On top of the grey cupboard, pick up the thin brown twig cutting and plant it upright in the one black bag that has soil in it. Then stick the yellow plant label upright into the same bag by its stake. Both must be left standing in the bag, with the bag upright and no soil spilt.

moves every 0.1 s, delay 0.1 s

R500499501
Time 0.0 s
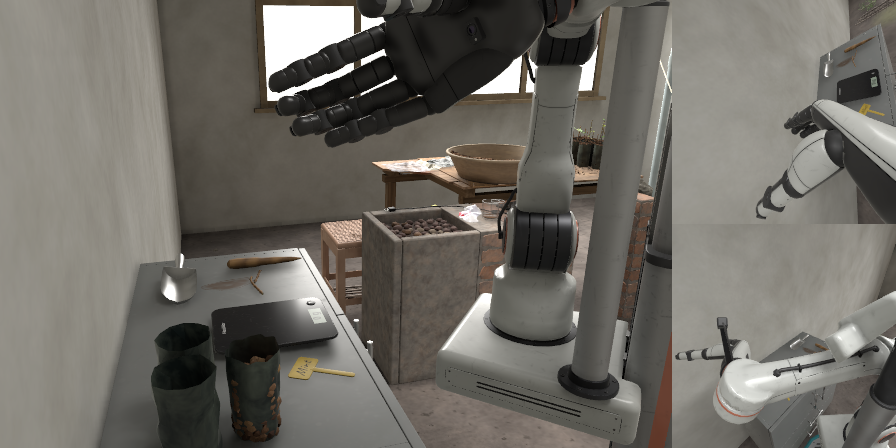C519 R497503368421518441452542577137t521485675i530648677m506649678r482650673l460647646e590497479

Ri499500500m500497500
Ri497500500m500473498r500485502l500497502
Ri494500500m501438479r501441491l502469509
Ri493500499m502423446r502416458l509424494
Rm503444439r503429424l511413454
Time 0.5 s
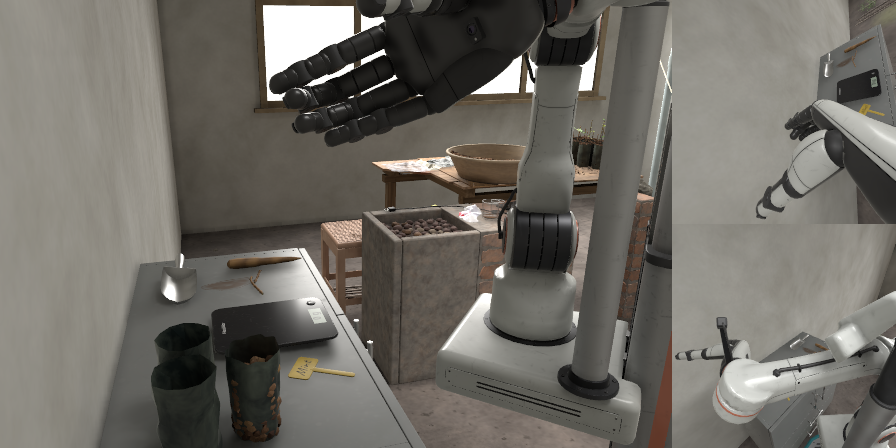C519 R497503368421518441452542577134t521485675i528648677m506632677r482640674l460645647e590497478

Rm502476456r501467433l506445432
Rm501495483r501494465l502484452
Rm500498491r501500492l499503479
Ri499501500m500500494r501501498l501501494
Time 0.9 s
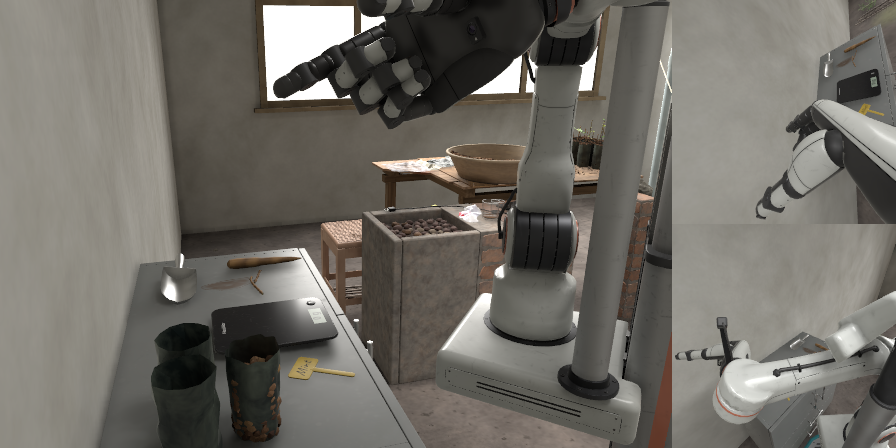C519 R497503368421518441452543577097t521484675i522643678m509562612r485557596l469554592e590497479

R492499503502500501500t500506501i499496500l501501495
R480499506504499503500t500511501i500490500
R468501511507498505500t500514501i500488500
R460504518510497505500t500513500i500489500
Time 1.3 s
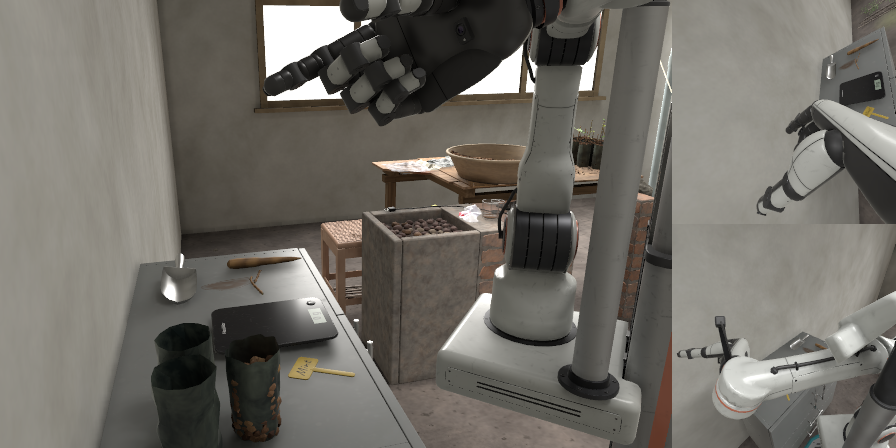C519 R493503369421518441451539578088t522490676i521638678m509562606r486557594l470555585e590497478

R459510525512497503500t500512500i500488500
R463515531513497502500t500513500i500488500
R467520537514497501500t500513500i500489500
R472523539513497499500t500512500i500488495
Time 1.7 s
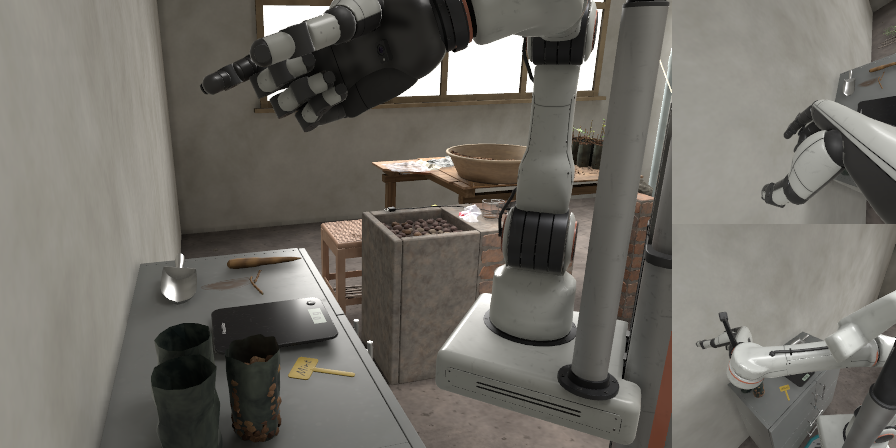C519 R475508378423524441445522581064t522507677i521622678m509562606r486557594l470555585e591497481

R475526542512497498500t500510499i500488489
R479527542511497499500t500509493i501488481
R481528543510497499500t500510486i502489484
R483528544510498498500t500507486i502490490
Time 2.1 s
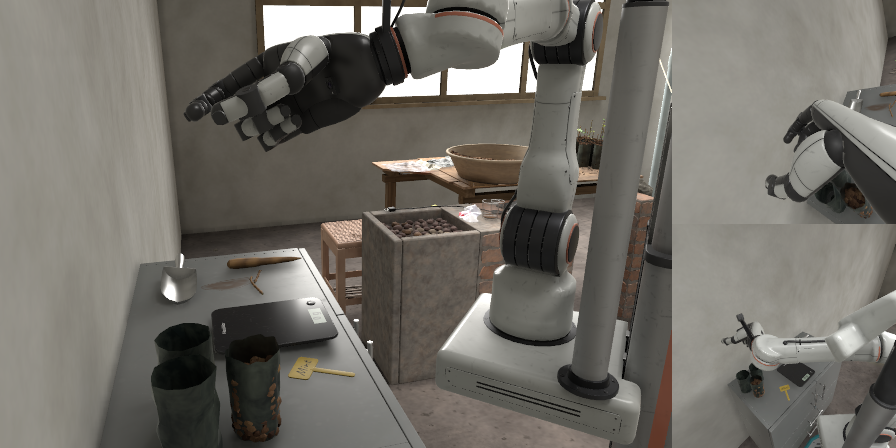C519 R464519395427536442440508580041t522521675i522605666m509562606r486557594l470555585e596497488

R485528544510498498500i501497497
R486528544509498498500t501506490i500497499
R487528545509498499500t502511493i500497500
R488528545509498499500t500503501i501496499m500500499r500500499l500500499
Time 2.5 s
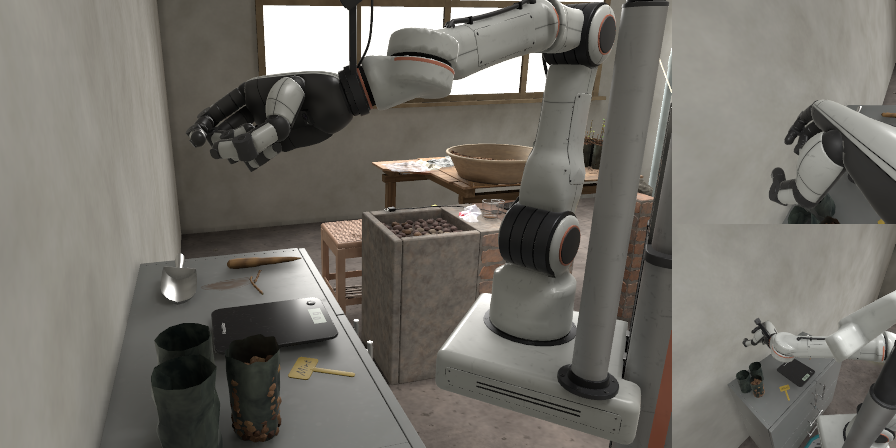C519 R457531411430544444437499577030t522529661i524597657m509562606r486557594l470555585e603498492

R489528545509498499500t501507500i502489496m500500496r500500496l500501497
R490528546509498499500t500499499i500499500m500501500r500499500l501500500
R491527546509497499500t501500496m500500501r500500501l501500501
R491527546509497498500t501499498
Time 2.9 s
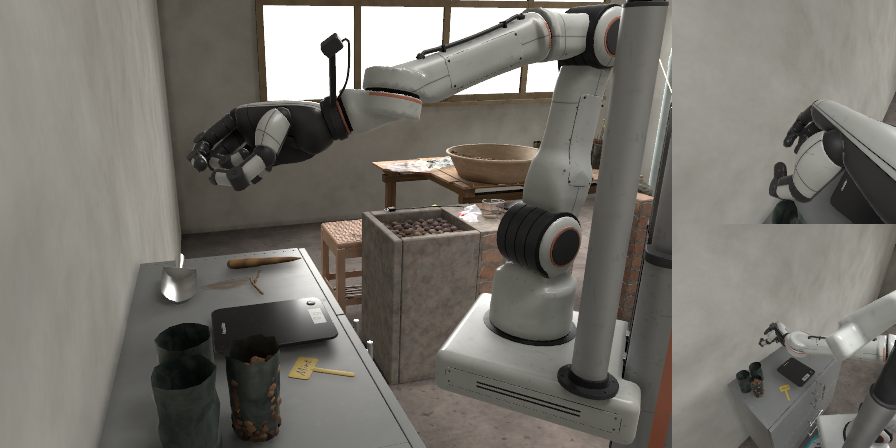C519 R451545433434553447432489573017t523538657i525589654m509562603r486557592l470556583e608499490

R492528546509496498500t501504498i500498499
R493528545509496498500t501503500i500501500
R494527546509495497500t500502500i500501500
R495528547510494496500
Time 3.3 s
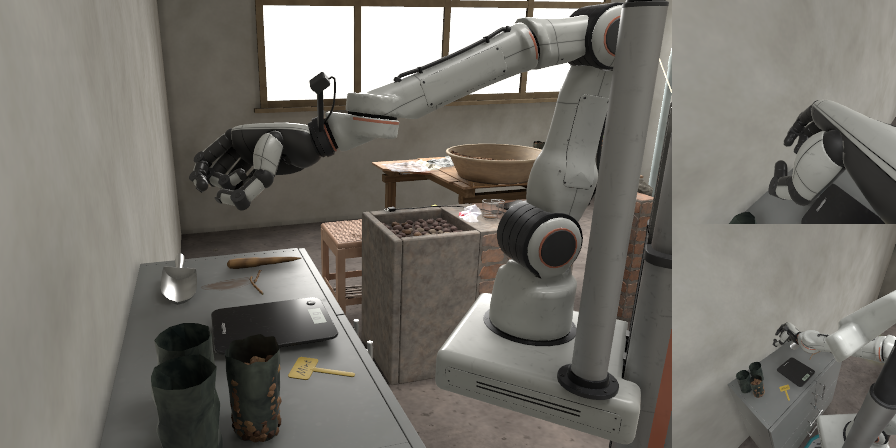C519 R447558452440562450427482565017t524539654i524593656m509562605r486557594l470556585e609499485

R496526546510494496500
R498526545509494495500
R499526546509494494500
R500525546509493494500
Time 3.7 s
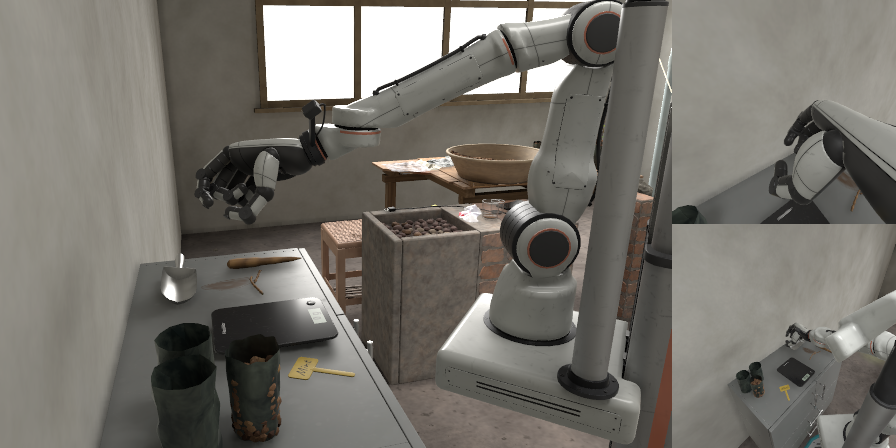C519 R445569470448572453420478555018t524539654i524594656m509562605r486557594l470556585e602498481

R501525546509493493500
R503524547509493493500
R505523547508492493500
R506522546508492493500
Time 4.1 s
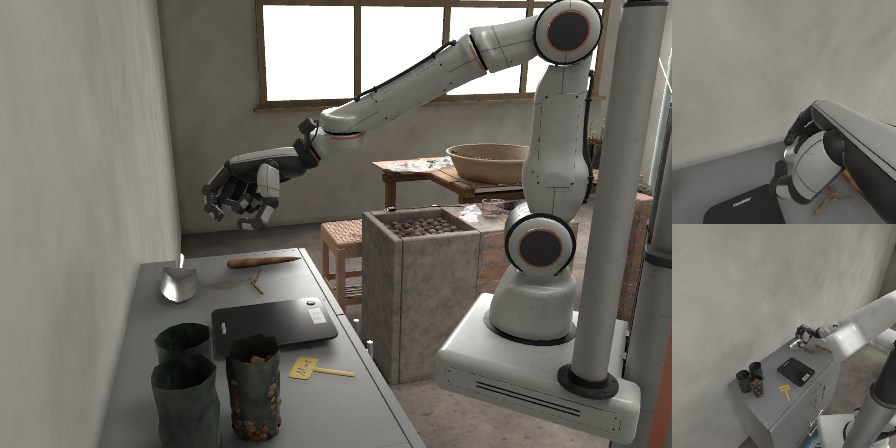C519 R446583494463583459411481541018t524539654i524594656m509562605r486557594l470556585e591497482

R506522547508492492500
R507521547508493492500
R508521548508493493500
R509520547508492493500
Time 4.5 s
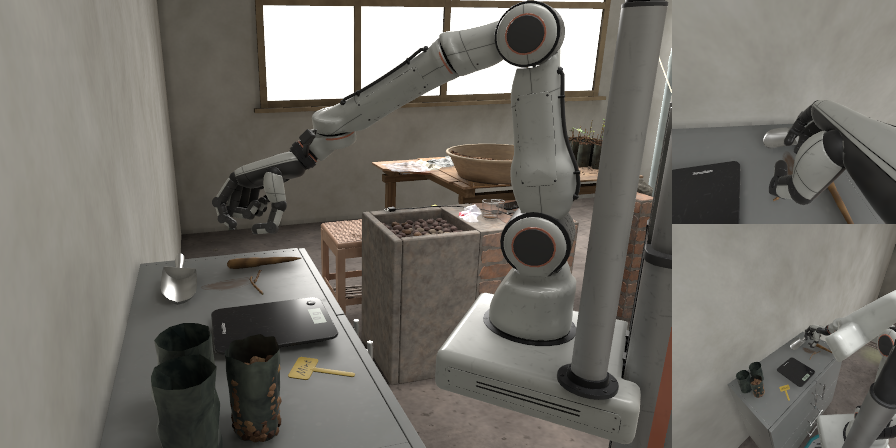C519 R450593515478591465404487527018t524539654i524594656m509562605r486557594l470556585e579498488

R509519545508492493500
R508519545507492494500
R507518540507493495500
R506517537507494496500
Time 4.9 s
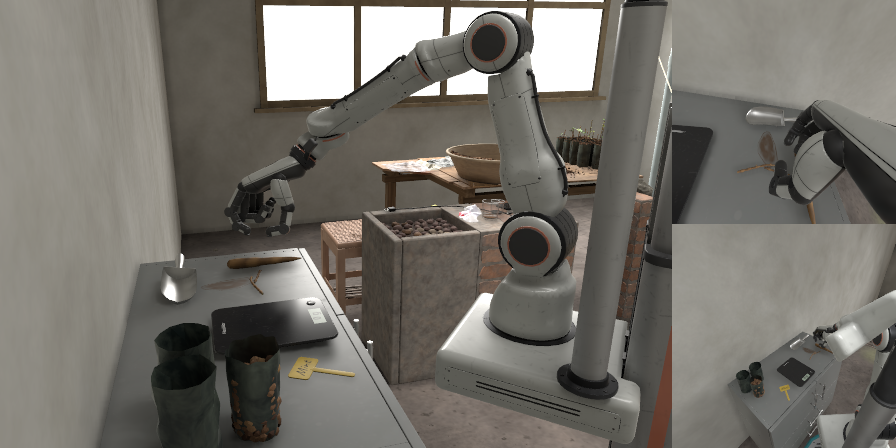C519 R454603535491596473401495513018t524539654i524594656m509562605r486557594l470556585e569501498

R504514529506495497500
R502514522505496497500
R501510512503497498500
R501504504
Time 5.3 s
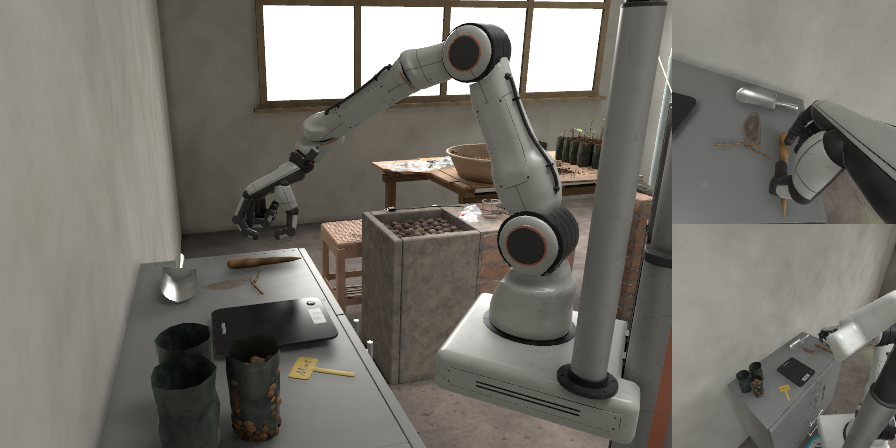C519 R456610549499598481400500505018t524539654i524594656m509562605r486557594l470556585e562505505

R501499501
hold
hold
hold
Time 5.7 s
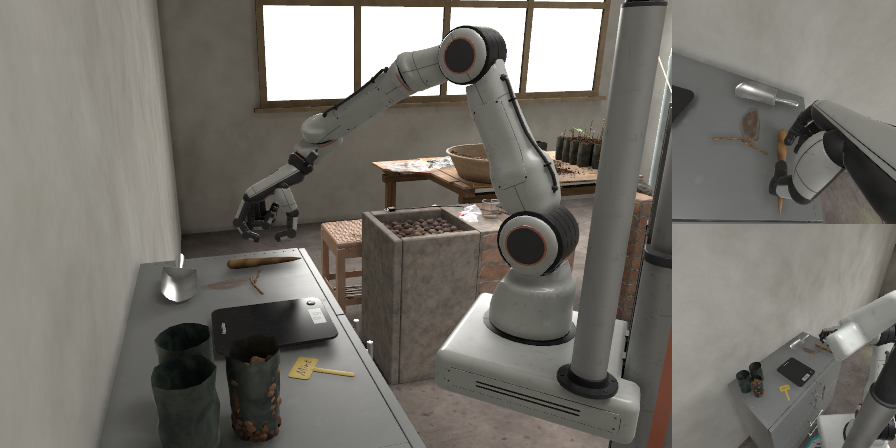C519 R456611551500598482400500503018t524539654i524594656m509562605r486557594l470556585e561506506

hold
R501498499
hold
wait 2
R498506492t500503500i500497500
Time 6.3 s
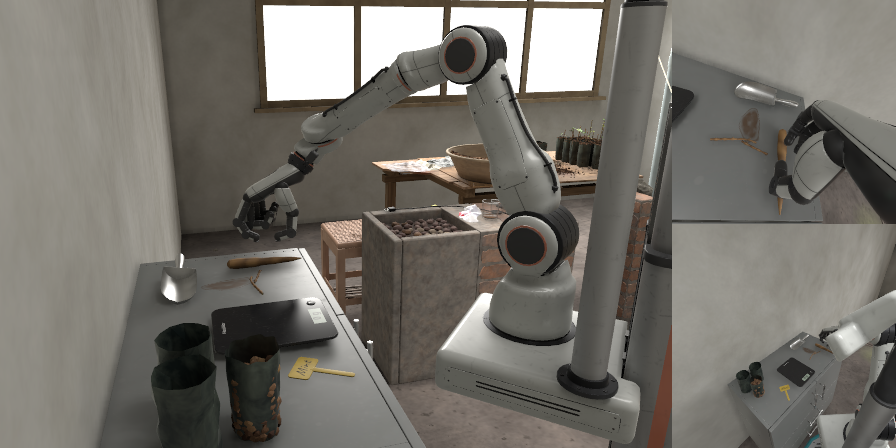C519 R456611551500598482400500504018t524539654i524594656m509562605r486557594l470556585e561506506

R495513485501500501500t500504500i500495500
R494517483t500504500
R495517484t500503500i500496500
R496519486
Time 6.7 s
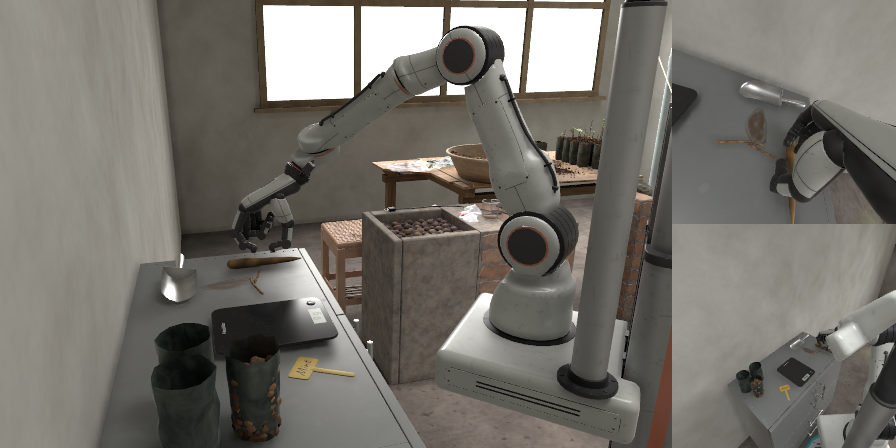C519 R453617545499598483400500503012t524543654i525590657m509561605r486557594l470556585e560506505

R496519488t500499499i500497499
R498516492t500504498i501493497m500500497r500500497l500500497
R499512496t500499500i500499500m500500501r500499500l500499500
R501506499t501503499i501496499m500500499r500500498l500500499
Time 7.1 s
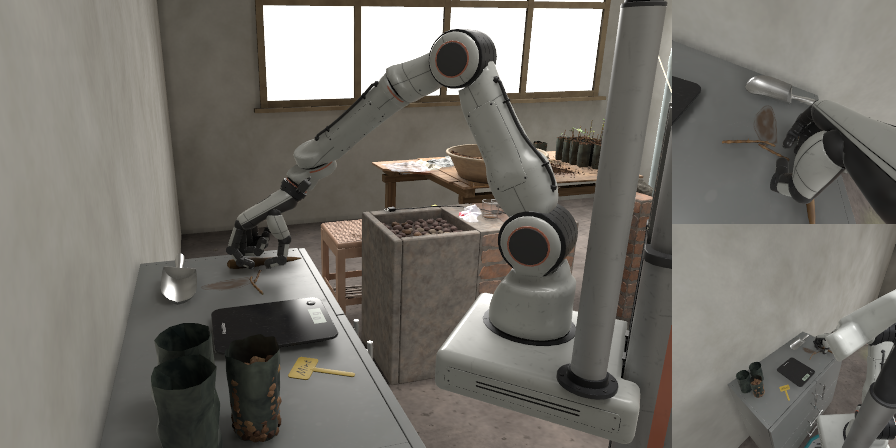C519 R451625541499599483400500503007t524545653i525586655m509561603r486557592l470556583e557507505

R501502500t500499501i499503501m500501502r500500502l500500502
R501499500t500500501
hold
Rm500500501
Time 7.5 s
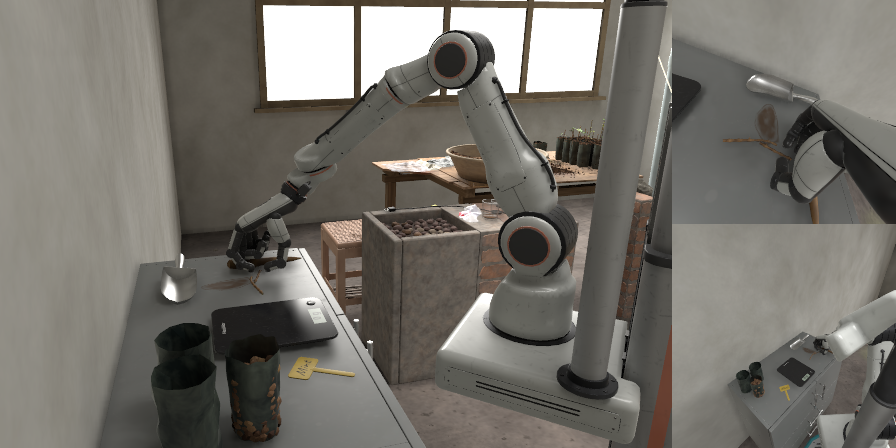C519 R451626541499599483400500503009t525545654i525588656m509562605r486557594l469555585e556508506

R501501500
R501503500
R501504500
R501503500
R501503499
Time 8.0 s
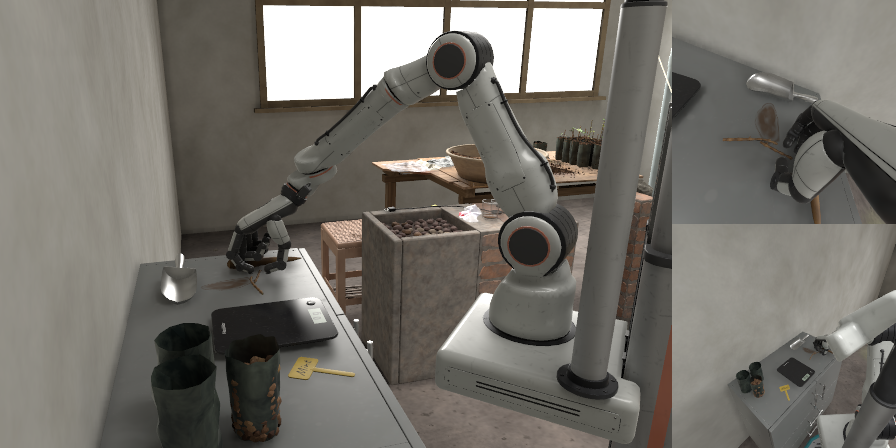C519 R451628541499598483400500504009t525545655i525588656m509562605r486557594l469555585e556508506

R501504499
R501499500
hold
hold
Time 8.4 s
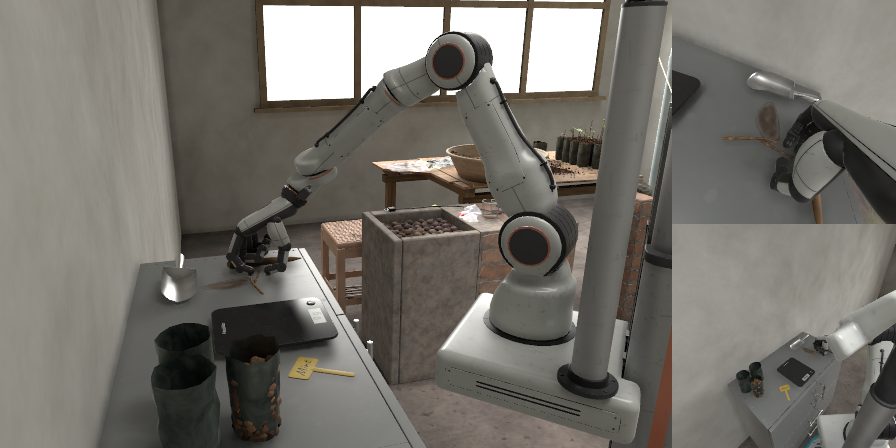C519 R451628541499599483400499504009t525545654i525588656m509562605r486557594l469555585e555508506

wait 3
R501501499
R501502499
hold
hold
Rt500504501i501496501
R501501500
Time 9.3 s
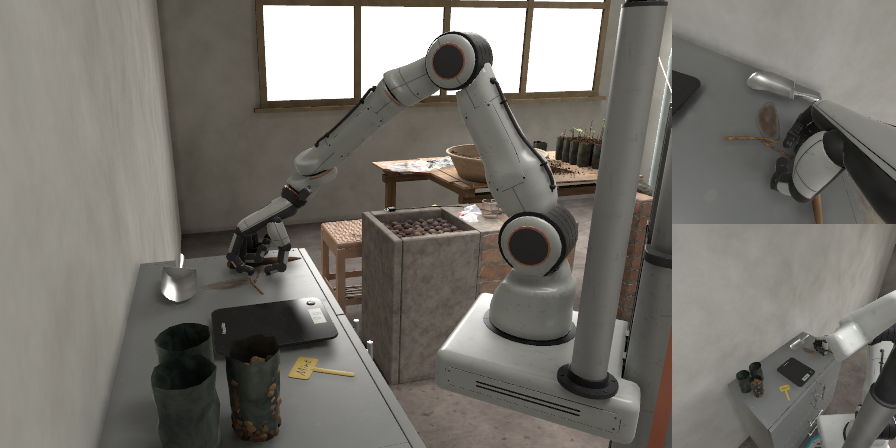C519 R451629541499599483400499504009t524545654i525588656m509562605r486557594l469555585e555508506

Rt500504500i501495500
Rt500503500i500495500
R501501499i500495500
Rt500502500i500495500
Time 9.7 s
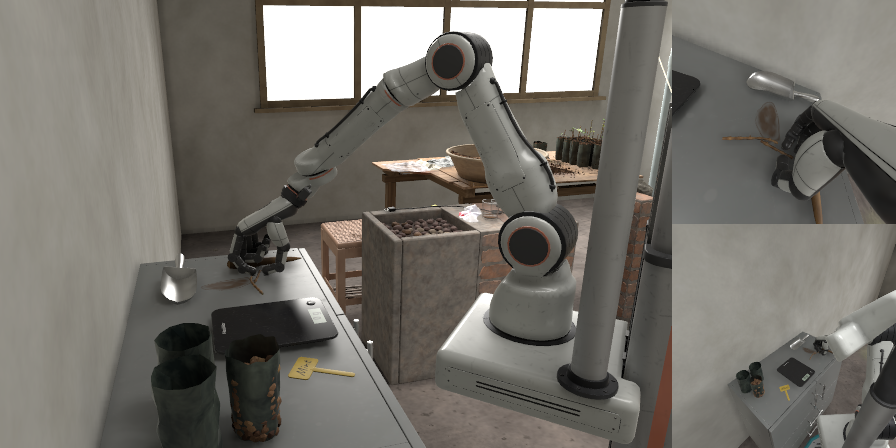C519 R451629541499599483400499504001t525550654i526582656m509562605r486557594l469555585e555508507

Rt500503500i501495500
Rt500503500i501495500
Rt500503500i501495500
Rt500503500
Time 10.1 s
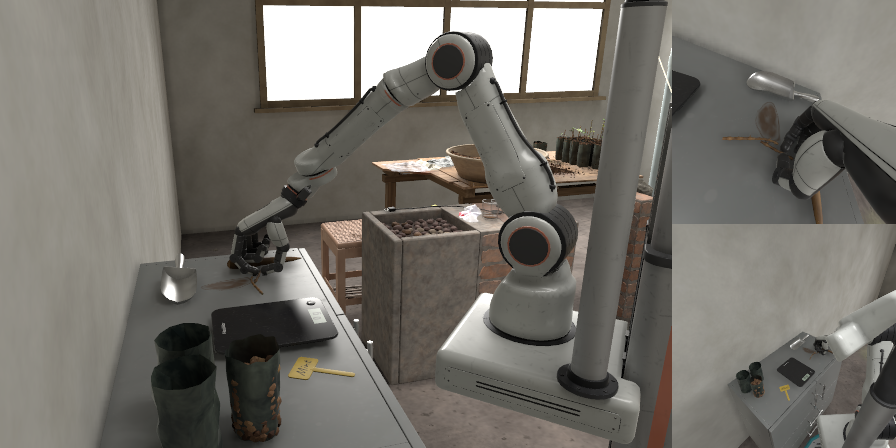C519 R451629541499599483400499504000t525553654i527576657m509562605r486557594l469555585e555508506

Rt500504500i500498500
hold
Rt500499500
R501501500t500500499i500498499m500500499r500500499l501500499
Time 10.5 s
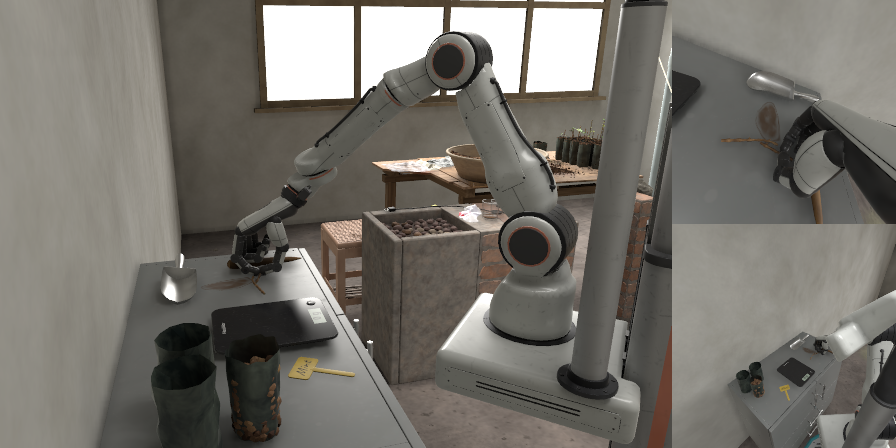C519 R451629541499599483400499504000t525556654i527575657m509562605r486557594l469555585e555508506

Rt500503499i500496498m500500496r500500496l501501496
Rt500504499m500499495
Rm500500495r500500496l501501496
Rm500500495r500500496l501501496
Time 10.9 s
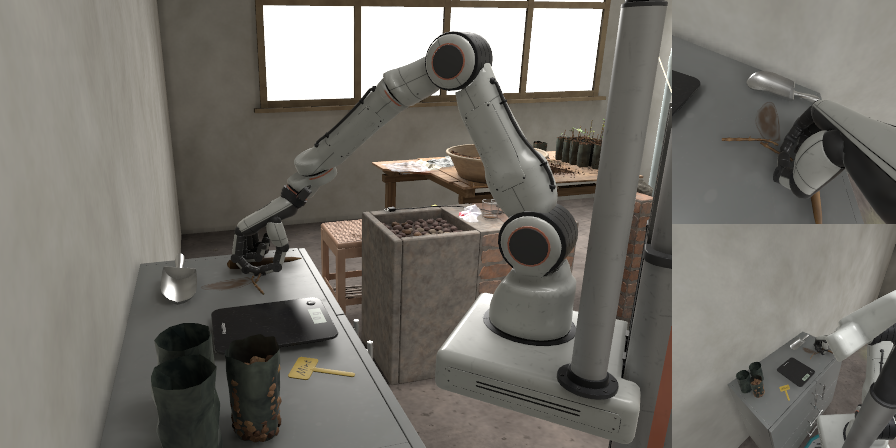C519 R451629541499599483400499504000t524555654i527574656m509561601r486557590l470556581e555508506

Ri501496498m500500496r500500496
Rm500500496r500501496l500501497
Rm500500496r500501496l500501497
hold
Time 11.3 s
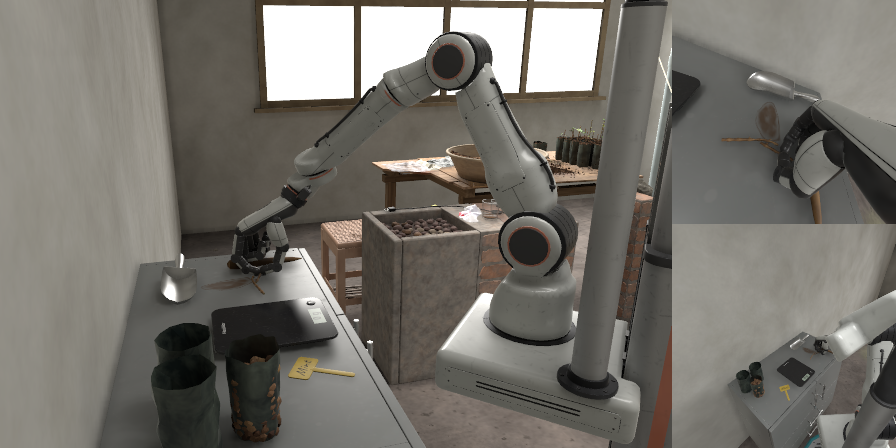C519 R451629541499599483400499504000t525555654i527574656m509562596r486557586l470558577e555508507

Rm500500496r499501496l500501497
hold
Rm500501497r500501497l500501497
Rm500502498r500502498
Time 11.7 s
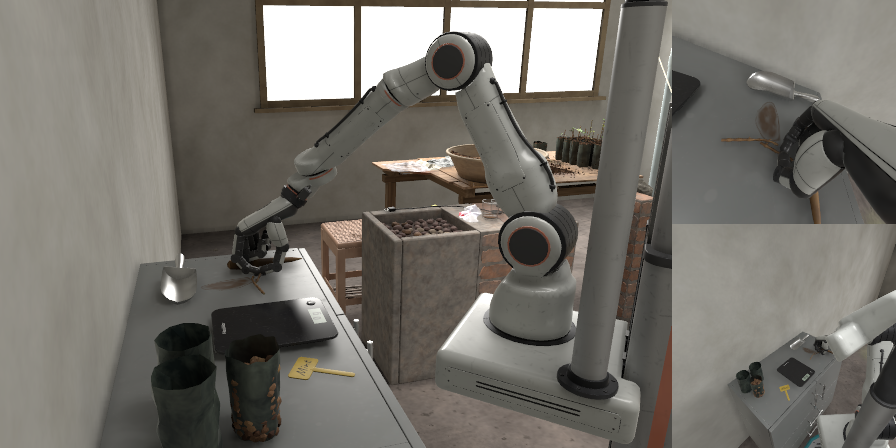C519 R451629541499599483400499504000t525555654i527574656m509562591r486558581l469559574e555508507

R501497500
R501494500
R501491499501499500500m500501499r499502499
R501488497
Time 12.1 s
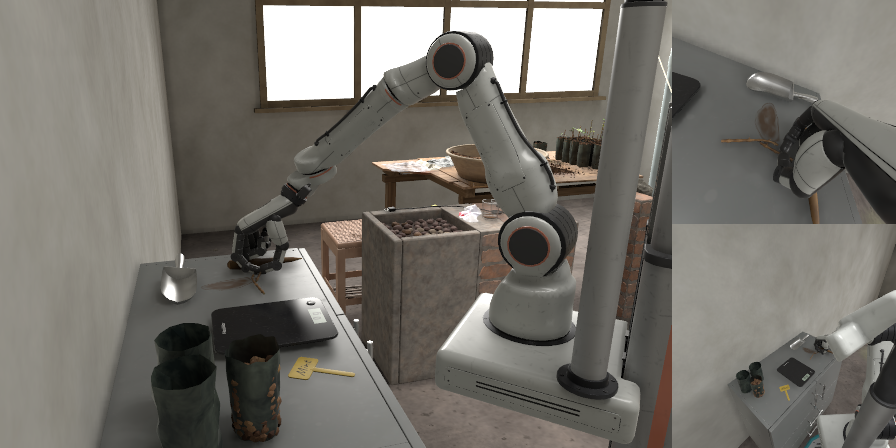C519 R451627541499599483400500503000t525555654i527574656m509564590r486560580l469559572e556508506

R500484492501496501500
R499480486502492502500
R499477478503489503500
R500472471503487504500
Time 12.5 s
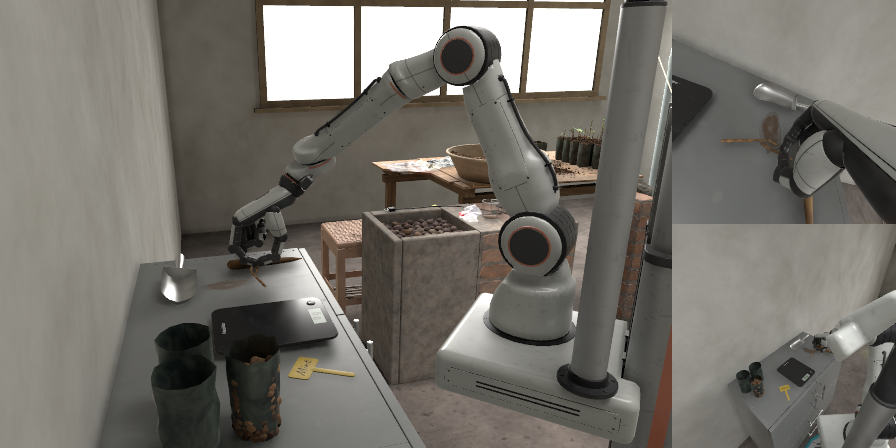C519 R451620536498599486400498495000t525555654i527574656m509565589r485561579l469559572e558506503

R501470466503485505500
R501468463503483506500
R502469461502483507500
R504469461501483508500
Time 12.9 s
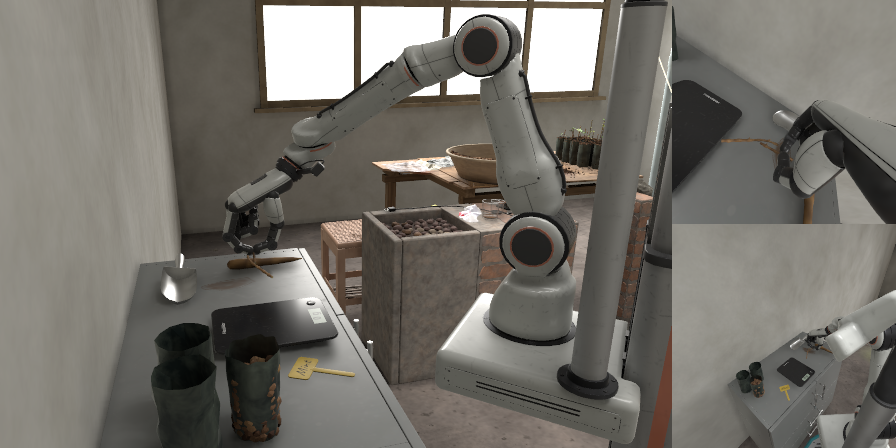C519 R451607521493599491405490471000t525555654i527574656m509565589r485561579l469559572e565502496

R505469460501483509500
R505469459500484510500
R505471460499484510500
R506471458499484510500
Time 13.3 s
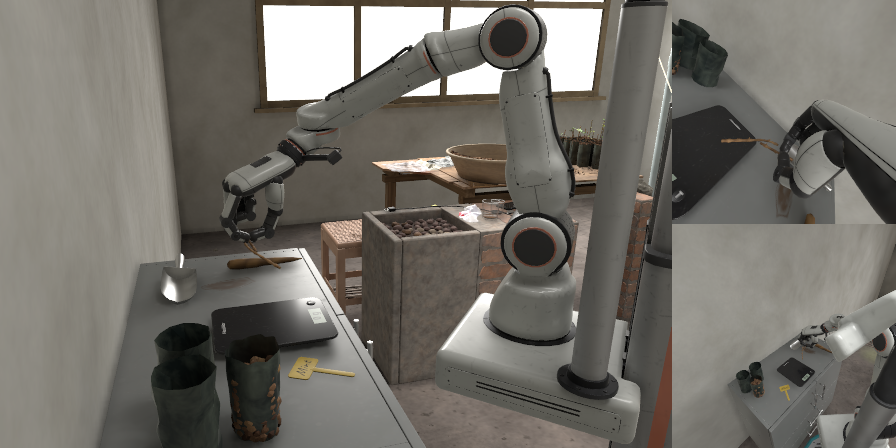C519 R452593503481598491417479448000t525555654i527574656m509565589r485561579l469559572e574499490

R506471459498484511500
R506473460498485511500
R506474462497485512500
R506475463497486512500
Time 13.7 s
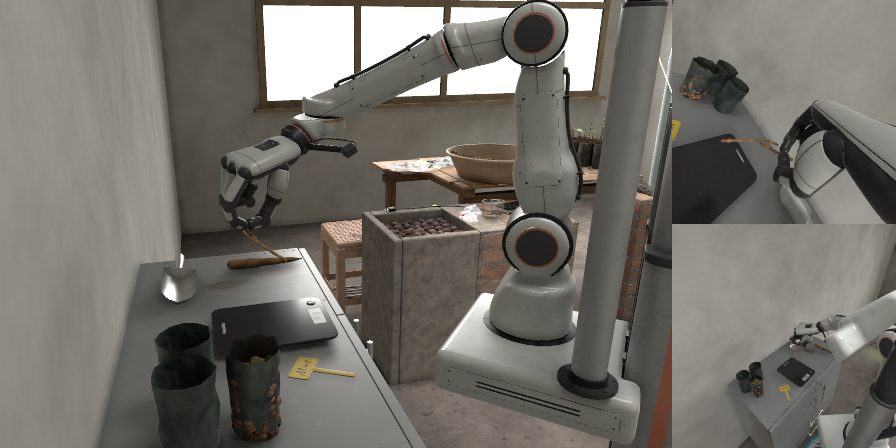C519 R453582487469594486434468433000t525555654i527574656m509565589r485561579l469559572e582497485

R505476463497486513500
R504477464497486513500
R504478465496486513500
R504480465496486513500
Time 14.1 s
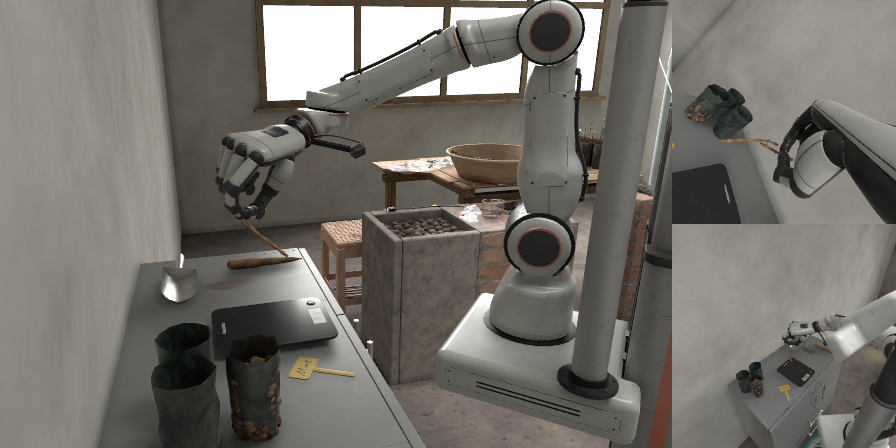C519 R455571470455586476456456422000t525555654i527574656m509565589r485561579l469559572e587497483

R503482466497487514500
R503483467497487514500
R503485468497487514500
R503487467498487514500
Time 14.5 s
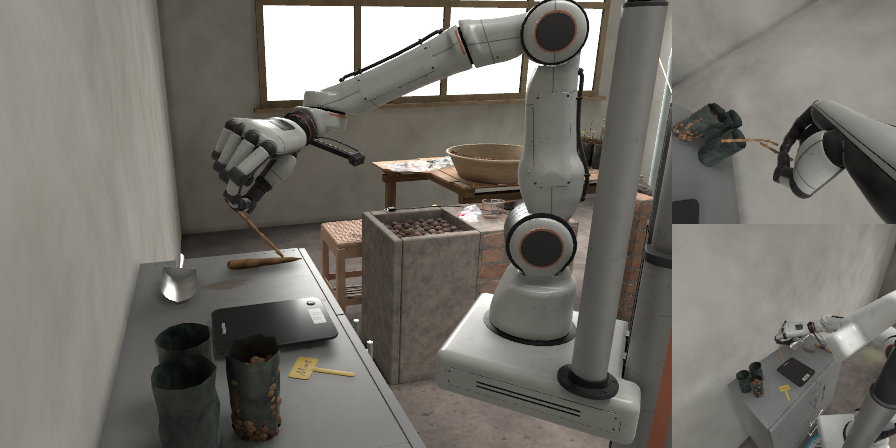C519 R456562452443573462486447417000t525555654i527574656m509565589r485561579l469559572e587497483

R503490468498487514500
R502491468498487515500
R502494468499487514500
R504497467499487514500
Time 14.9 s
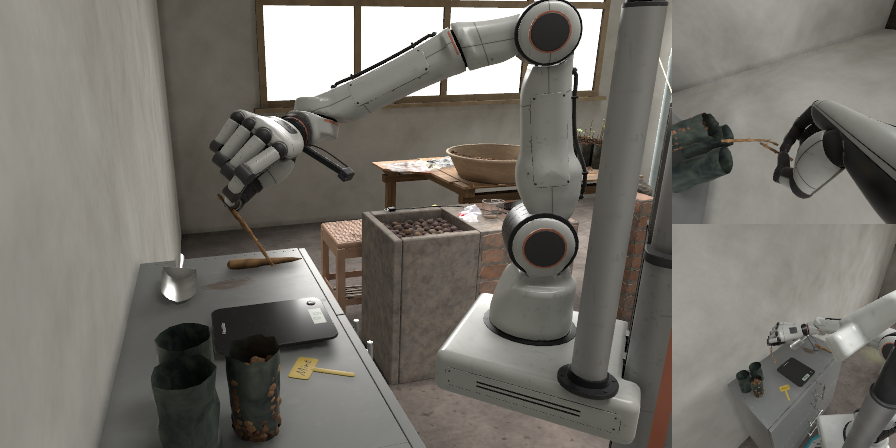C519 R456557437437560451514446417000t525555654i527574656m509565589r485561579l469559572e584497483

R505499467499487514500
R505501467499486514500
R506503466500486514500
R507506466500486514500
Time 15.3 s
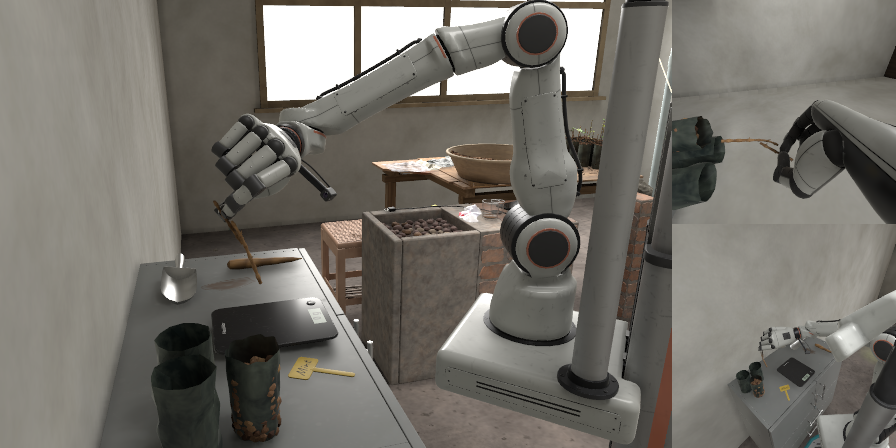C519 R458556421437546438541453422000t525555654i527574656m509565589r485561579l469559572e578498483

R509507468500487513500
R510509468500487513500
R511510471499488512500
R510511476499489509500
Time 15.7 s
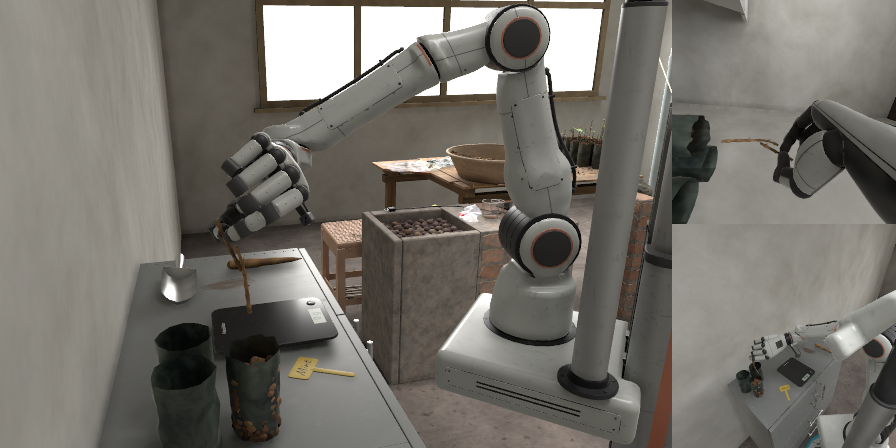C519 R462559406441535427564464432000t525555654i527574656m509565589r485561579l469559572e570499481

R509512480500491508500
R508512484500493506500
R507510490500495504500
hold
